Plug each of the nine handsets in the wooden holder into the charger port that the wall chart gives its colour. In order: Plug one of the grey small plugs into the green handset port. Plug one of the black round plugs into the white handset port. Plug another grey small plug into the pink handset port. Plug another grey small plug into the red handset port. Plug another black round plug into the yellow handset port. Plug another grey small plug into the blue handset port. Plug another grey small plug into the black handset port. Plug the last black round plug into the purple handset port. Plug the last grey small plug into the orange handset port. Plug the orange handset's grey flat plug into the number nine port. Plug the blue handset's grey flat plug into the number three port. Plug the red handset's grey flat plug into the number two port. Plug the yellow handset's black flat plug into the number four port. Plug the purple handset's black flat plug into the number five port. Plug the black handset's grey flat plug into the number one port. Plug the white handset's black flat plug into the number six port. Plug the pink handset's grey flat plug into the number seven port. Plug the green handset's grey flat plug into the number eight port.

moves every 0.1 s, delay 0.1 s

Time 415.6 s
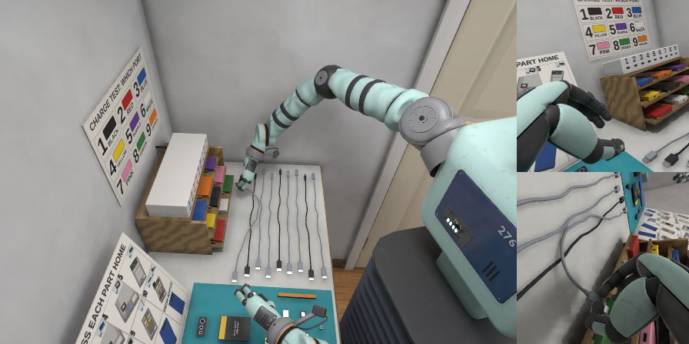C544 R483707442449586507490501401001t515528590i516547592m506537556e549613449 L496682333484569570584547473025t513480604i518442605m504442605e565651237

R497498499500499500500
R499498499
hold
hold
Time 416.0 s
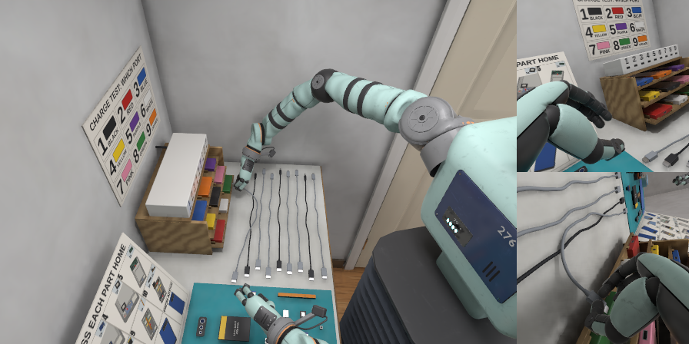C544 R481707442449586505491501400001t515528590i516547592m506537556e548613448 L496682333484569570584547473025t513480604i518442605m504442605e565651237

R501498500500500498500
R502497500500500495500
R503497499501500492500
R502496499501501491500t500502500m500500501
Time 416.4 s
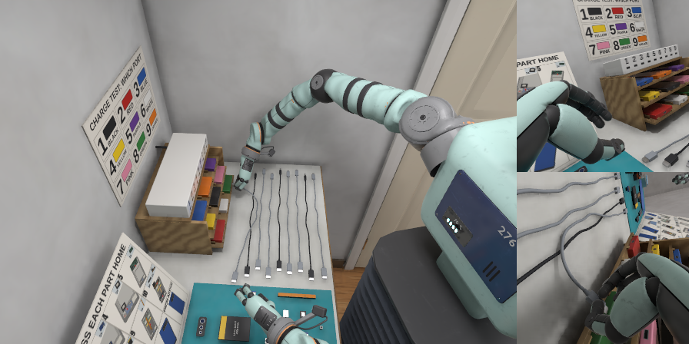C544 R481707442454588505491501400000t515530589i516546591m506537556e547612447 L496682333484569570584547473025t513480604i518442605m504442605e565651237

R502496499500501489500i500499500
R501498499500500503500t499503501i500497500m499500506
Rt499504501i500497501
hold
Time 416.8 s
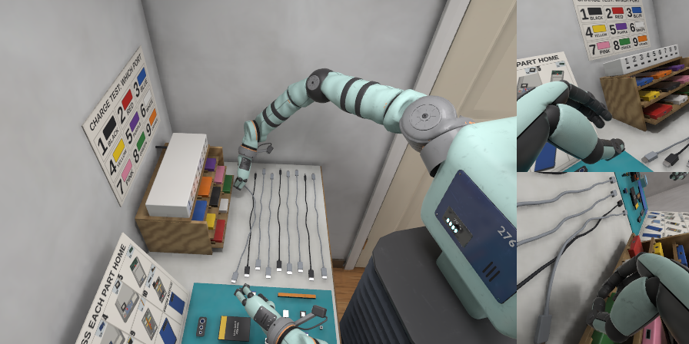C544 R482707442457590506491502400000t515532590i516544591m505537559e547612447 L496682333484569570584547473025t513480604i518442605m504442605e565651237

Rt500504500m500500502
Rt500501499i500498499
Rt501501499m500500499
Rt501497503i499504505m500500499
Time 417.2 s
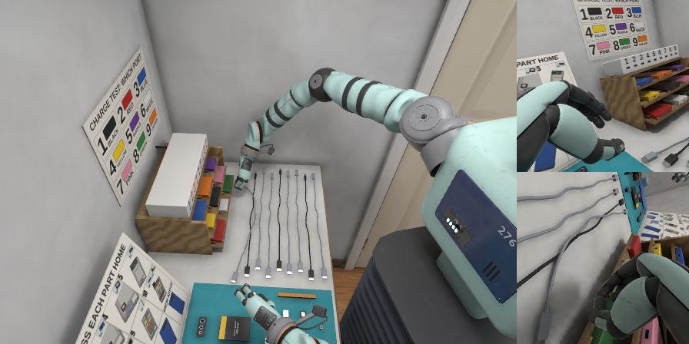C544 R482707442456590506491502400000t514534591i516543592m505537562e547612447 L496682333484569570584547473025t513480604i518442605m504442605e565651237

Rt501484512i497521513
Rt498469515i495538513m500500501
R501498499t499461510i498537507
Rt499469502
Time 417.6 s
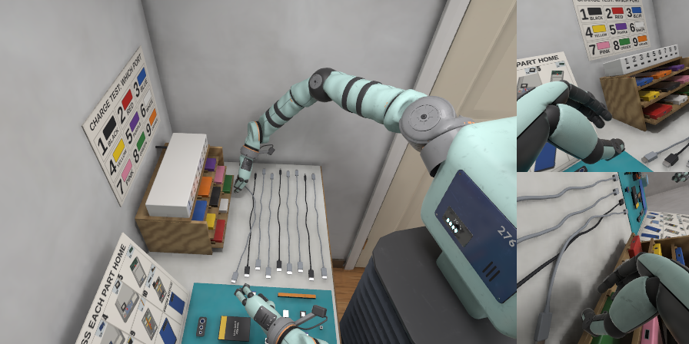C544 R482707442456590506491502400037t514507606i511577607m505537562e547612447 L496682333484569570584547473025t513480604i518442605m504442605e565651237

Rt499483498i501512497
Rt499493498i501506498
Rt499497499
hold
Rt500501500i500501500
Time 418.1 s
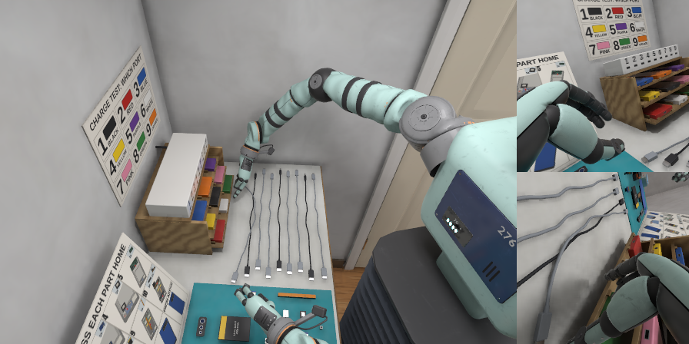C544 R482707442456590506491502400059t513490603i513587605m505537562e547612447 L496682333484569570584547473025t513480604i518442605m504442605e565651237

R502498500
R504497500500502502500t500505501i500497501
R506497500500504503500t500507502i500495502m500500499
R507496501501506505500t500503501i500499500m500500499
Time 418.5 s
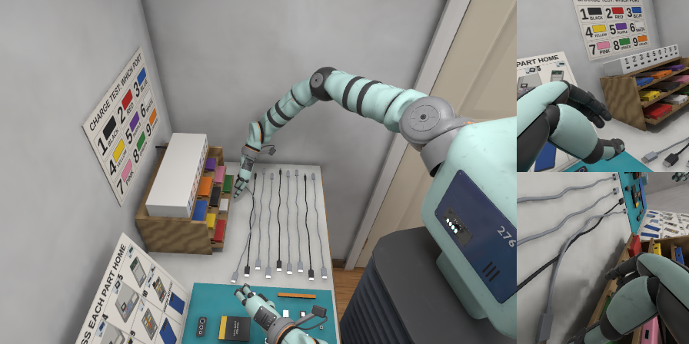C544 R483707442454589508488502401054t513494604i513585605m505537562e549611449 L496682333484569570584547473025t513480604i518442605m504442605e565651237

R509496502501508506500t500506500i500497500m500500501
R510496503501510507500t500508500i500492500m500500501
R510496503501510508500t500510500i500488500
R509497503501510509500t500510500i500489500
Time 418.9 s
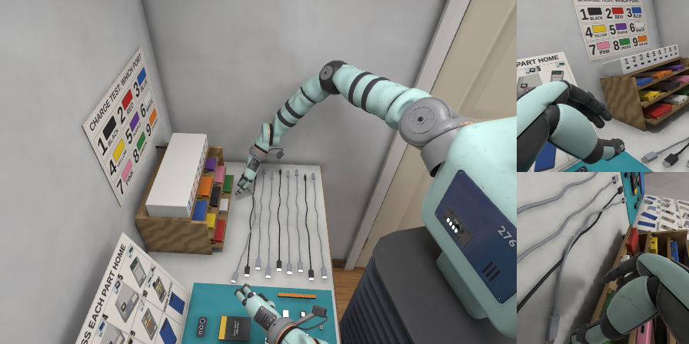C544 R486706444447583516474502403042t513502605i513576606m505537563e557609454 L496682333484569570584547473025t513480604i518442605m504442605e565651237

R507498503501510509500t500510500i500489500
R505498504501511508500t500509500i500488500
R503498503502511507500t500509500i500488500
R502500503503511507500t500508500i500492500
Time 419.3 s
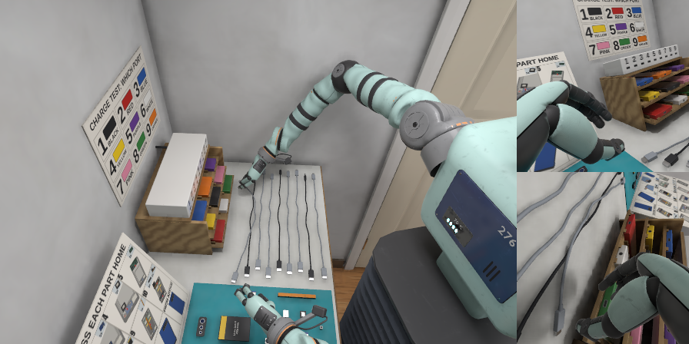C544 R488706446442576527459501409024t513513605i513563606m505537563e566613457 L496682333484569570584547473025t513480604i518442605m504442605e565651237

R501501502504512506500t500509500i500494500e527525504
R501500502504512506500t500501499i500495499m500500499e528528502
R501500503503511506500t500500499i500498500m500500499e514517500
R500502504504511505500t500501500m500500499
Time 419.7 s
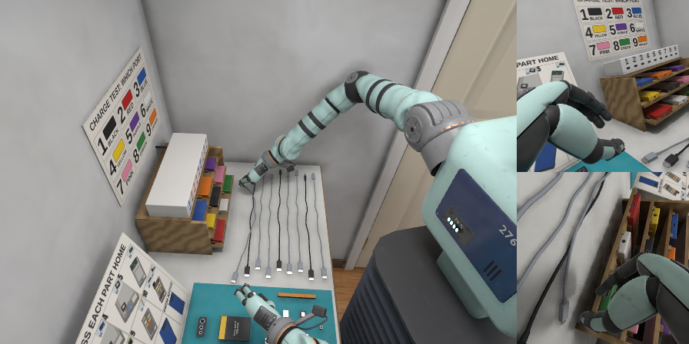C544 R488707448442570541443501418016t513518604i513556605m505537562e576621458 L496682333484569570584547473025t513480604i518442605m504442605e565651237

R498503503505512505500t500506499i500496499
R499505504505512505500t500501500i500499500m500500501
R499505504504511505500t500501500i500498500
R499505503504511505500t500503499i500496499m500500499
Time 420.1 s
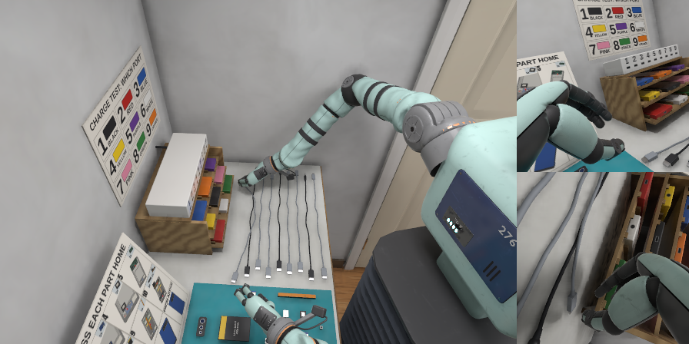C544 R487709450445563555430501429013t513521604i513555605m505536562e572623457 L496682333484569570584547473025t513480604i518442605m504442605e565651237

R499504502503510504500t500501500i500501500m500500501
R499503502503508503500t500502500i500499500m500501500
R499501501502505502500i500503501m500500501
R500500500501503501500
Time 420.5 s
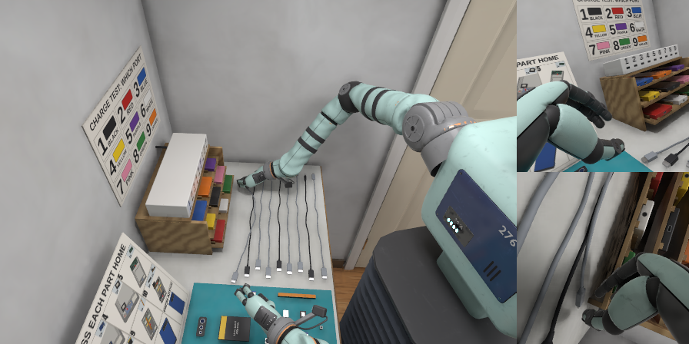C544 R486711452450558564422501438011t513523604i513555605m505537562e571627455 L496682333484569570584547473025t513480604i518442605m504442605e565651237

hold
hold
hold
R500498499
R500499499
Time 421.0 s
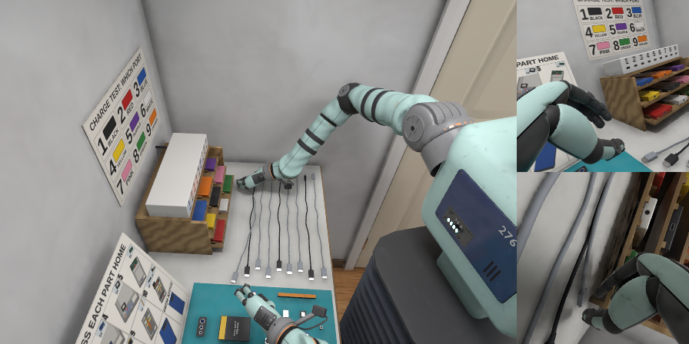C544 R486711452450558565421501439011t513523604i513556606m505537563e570628455 L496682333484569570584547473025t513480604i518442605m504442605e565651237

R500500499500500501500
R500500500
R500501500
R499502500
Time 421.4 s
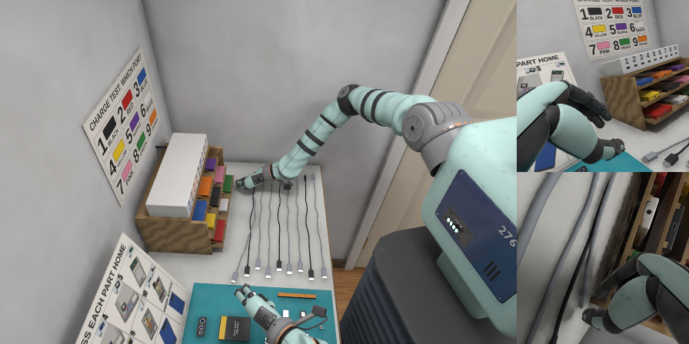C544 R486712452450558564421500439011t513523604i513556606m505537563e570629454 L496682333484569570584547473025t513480604i518442605m504442605e565651237

R499502499
R500501499
R501501500
R501502500
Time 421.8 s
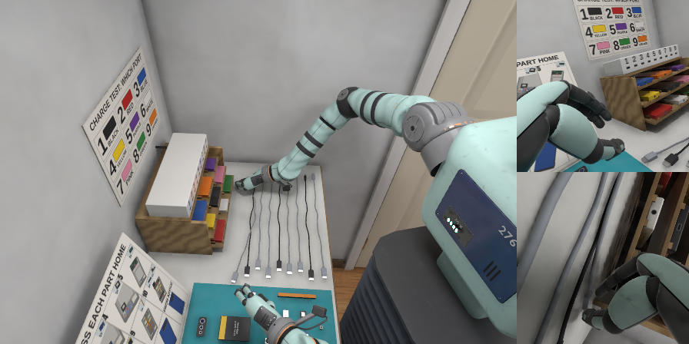C544 R485714452450558564421500439011t513523604i513556606m505537563e570631454 L496682333484569570584547473025t513480604i518442605m504442605e565651237

R501502499
R501501499501500501500
R501501499
R501503499500500500500
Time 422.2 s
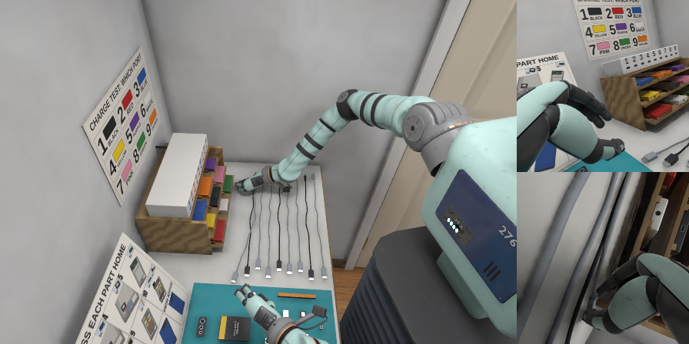C544 R485715452449557565421500439011t513523604i513556605m505537563e570632453 L496682333484569570584547473025t513480604i518442605m504442605e565651237

R501498500500500500500i499501500
Ri500501500
hold
hold
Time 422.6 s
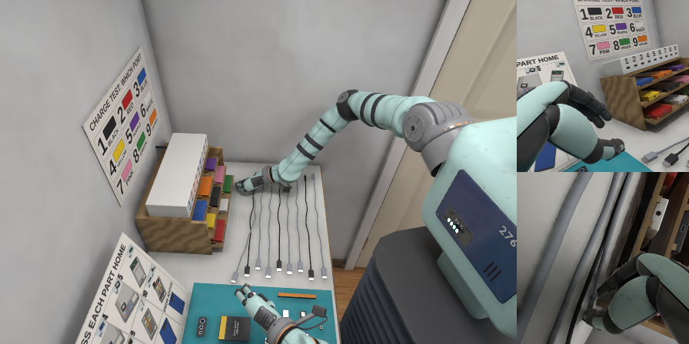C544 R485715452449557565421500439011t512523604i513556605m505537563e570632453 L496682333484569570584547473025t513480604i518442605m504442605e565651237

hold
R501498499
Rt500502501i500497500
Rt500504500i500495500
Ri500495500
Rt501506500i501494500
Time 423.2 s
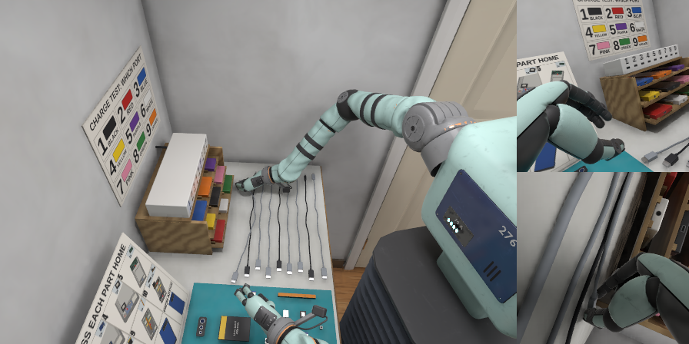C544 R485715452449557565421500439007t512525604i513552606m505537563e570632453 L496682333484569570584547473025t513480604i518442605m504442605e565651237

Ri501494500
R501499499i501494500
Rt500501499i500497499
Rt501505498i501494497m500500498
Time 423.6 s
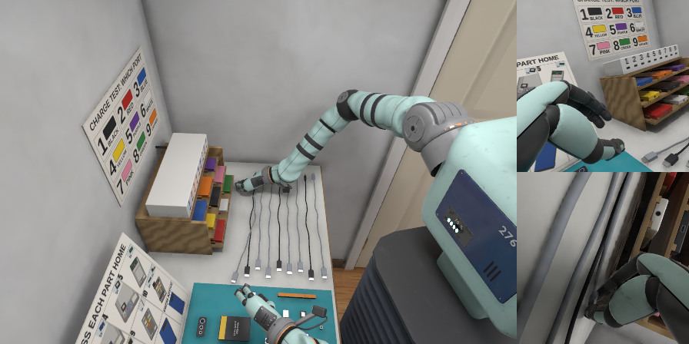C544 R485715452449557565421500439003t512528605i513550606m505537563e570632453 L496682333484569570584547473025t513480604i518442605m504442605e565651237

Rt501506498i501494497m500500497
Rt501507498i501493498
Rm500500497
R502500500m500500497
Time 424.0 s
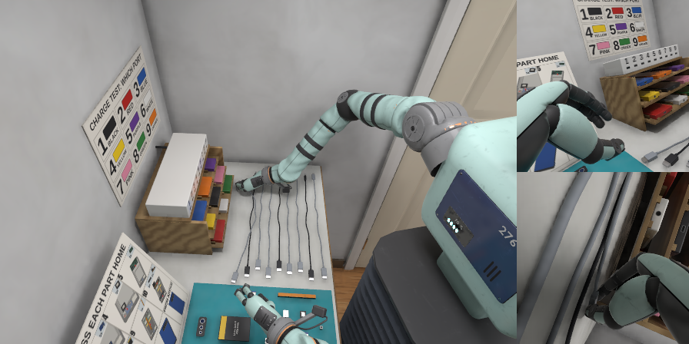C544 R485715452449557565421500439002t513529604i513549606m505537560e570632453 L496682333484569570584547473025t513480604i518442605m504442605e565651237

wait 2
Rm500500498
R501499500
R501497500
R501494500
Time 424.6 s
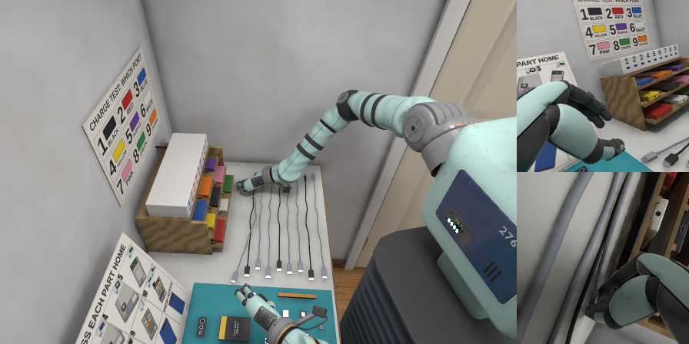C544 R485715452449557565421500439002t513529604i513549606m505537556e570632453 L496682333484569570584547473025t513480604i518442605m504442605e565651237

R502490498t500505499
R504488497t500504499i501494498
Rm500500501
R502496499i501495499
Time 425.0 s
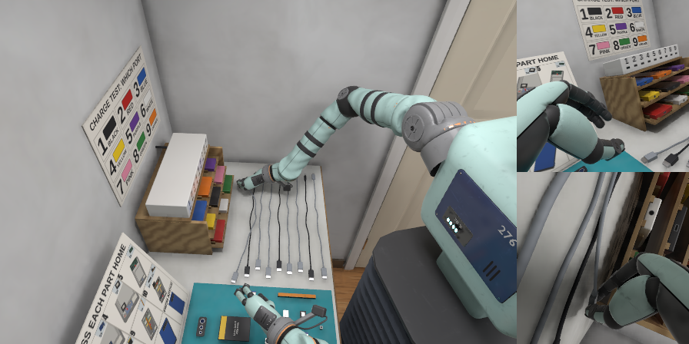C544 R486712452449557565421500439002t512528604i513549606m505537556e570629454 L496682333484569570584547473025t513480604i518442605m504442605e565651237

hold
hold
R501497498500498500500
R502496497499496500500
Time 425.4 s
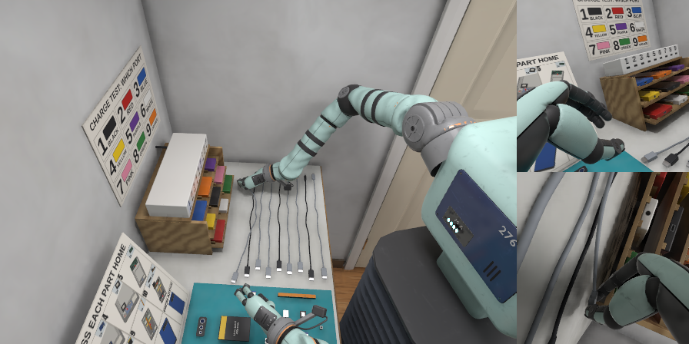C544 R486712451449557565421500438002t512528604i514549606m505537557e571629455 L496682333484569570584547473025t513480604i518442605m504442605e565651237

R503494496499493500500
R503491495499489500500
R503490494499486500500
R503491493499485501500
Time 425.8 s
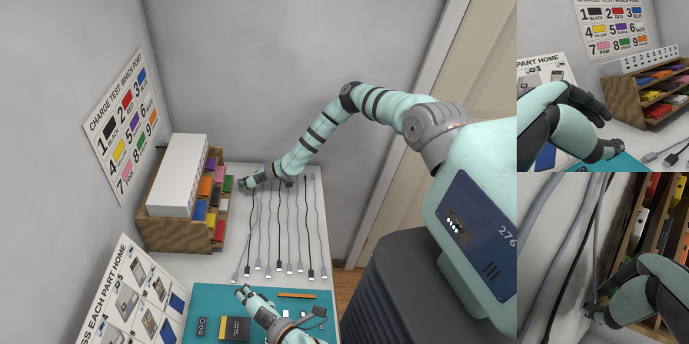C544 R487709449441558557430499429002t512528604i514549606m505537557e573626456 L496682333484569570584547473025t513480604i518442605m504442605e565651237

R503491494499485501500
R502492494499485500500
R502494494499484500500
R501495494500484501500t501506499
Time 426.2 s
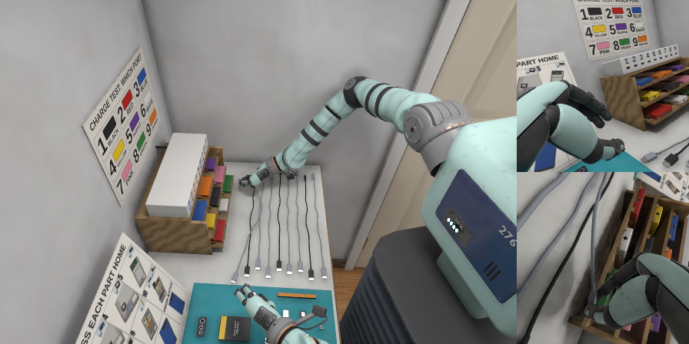C544 R487707446430558541448498415002t512528604i514549606m505537557e574623458 L496682333484569570584547473025t513480604i518442605m504442605e565651237

R500496494500484500500i501494498m500500499
R498497495499484500500
R497496495500485500500i500495498
R497496495500485500500t501505498
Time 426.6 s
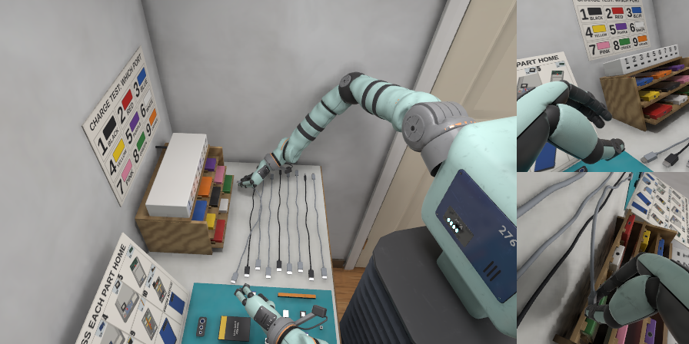C544 R486706444422558523470497405002t513528605i514548606m505537556e568620457 L496682333484569570584547473025t513480604i518442605m504442605e565651237

R496497496500486500500t501505499m500500501
R496498497500487499500
R498498498500491499500t501505499
R499498498500495500500
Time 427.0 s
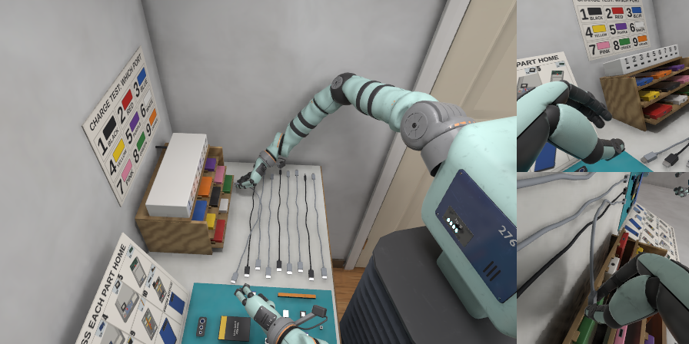C544 R483705442419558507489497401002t513528605i513549606m505537557e563620454 L496682333484569570584547473025t513480604i518442605m504442605e565651237

hold
hold
hold
R499497500501499496500
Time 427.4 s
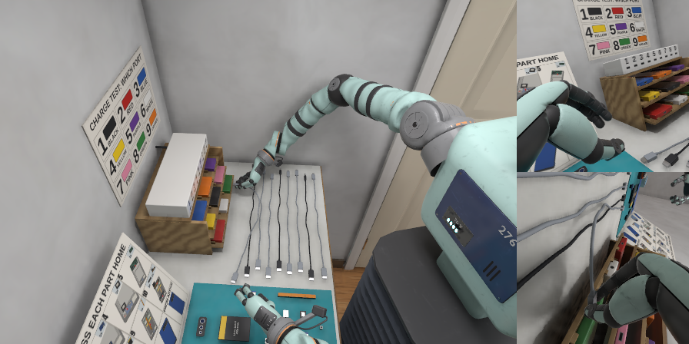C544 R483705442419558505492497400002t513528605i513549606m505537557e562620454 L496682333484569570584547473025t513480604i518442605m504442605e565651237

R498496500502497492500
R498495500502497491500
R498496500502498492500
R499497500501499495500
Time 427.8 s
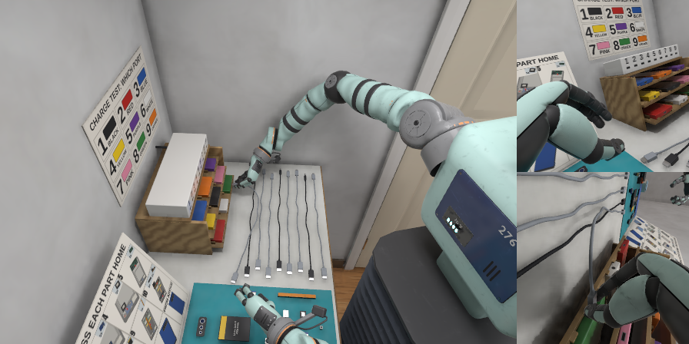C544 R482705442426568503496500400002t513528605i513549606m505537557e558617453 L496682333484569570584547473025t513480604i518442605m504442605e565651237

hold
hold
Rt500507498i501494498
Rt500508498i501493498m500500499
R500499499500499500500t500509497i501492497m500500498
